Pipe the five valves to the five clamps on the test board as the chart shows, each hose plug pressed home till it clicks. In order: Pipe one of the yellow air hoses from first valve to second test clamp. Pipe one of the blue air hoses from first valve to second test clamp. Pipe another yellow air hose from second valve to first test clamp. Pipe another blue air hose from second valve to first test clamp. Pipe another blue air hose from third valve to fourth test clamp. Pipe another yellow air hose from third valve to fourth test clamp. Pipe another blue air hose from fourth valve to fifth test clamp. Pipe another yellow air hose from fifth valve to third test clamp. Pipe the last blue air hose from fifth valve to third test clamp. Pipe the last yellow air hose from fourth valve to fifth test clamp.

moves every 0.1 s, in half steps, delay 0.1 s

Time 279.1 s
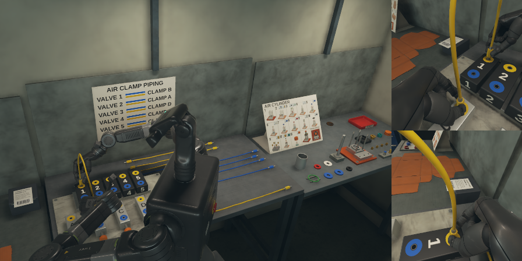C531 R383748553495584445400499508002t515535624i516558626m507545562r490543556l478542550e485697594 L407753517500584554599505491001t516465624i517441626m507455562r490457556l478458551e405712414

R504516498t501521492i503480492 L501514499t499479491i502522491
R504516498501500499500t501524490i504477490 L501514499t500476490i503525489
R503514497t502527489i505474488 L501512499t501473488i506528487
R504516498t503529487i506471486 L501512499t501471486i506531484
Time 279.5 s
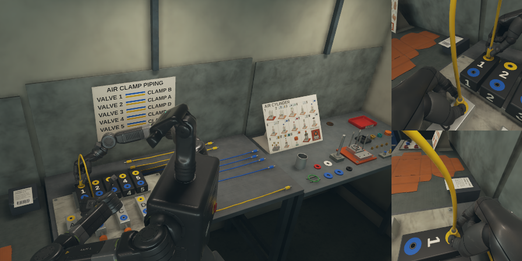C531 R383750553495584446400499508001t515536624i516558626m507545562r490543556l478542550e485697594 L407755517499584554599506491001t516464624i517441626m507455562r490457556l478458551e406713415

R504520498t503532484i505469483 L500514497t501468484i506534482
R504526498 L501516496e500500503
R506532500t502531485 L501520496
R506532500 L501526499
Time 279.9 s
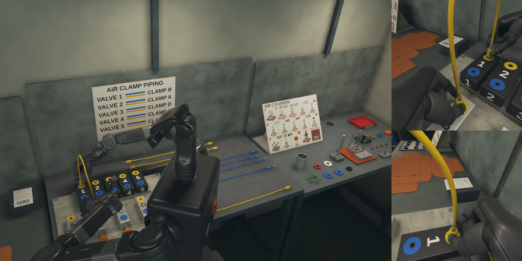C531 R383751554494584445400498509000t517537623i516559625m507545562r490543556l478542550e485698594 L407755517499584554599507491000t516463624i516441626m507455562r490457556l478458551e405713415

Rt502530486i506467483 L501532499
L500530497t503469485i507535481
L501524496
hold
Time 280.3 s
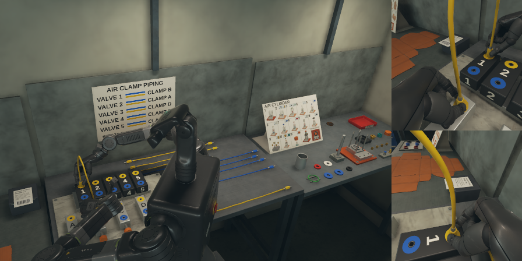C531 R383752554494584445400498509000t517537623i517558625m507545562r490543556l478542550e485699594 L407756517499584554599507491000t517463624i516441626m507455562r490457556l478458551e406713414

hold
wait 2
R504516498t500516494i502482493 L501518499t500484494i503519493
R504510498t499500500i500499500 L501510499t499500500i500501500
R503504497t500499500i500501500 L501504499t500501500i500499500
